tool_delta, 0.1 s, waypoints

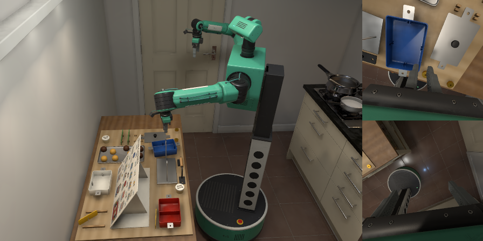R 129 855 2103, 0 100 0, 25 0 97, 110. L -78 1168 1558, 0 100 0, -25 0 97, 18. Base. Camera 1308, 1 57 82, 100 -2 0

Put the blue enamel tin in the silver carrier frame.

R500500500500500500500 L500499538500500501500
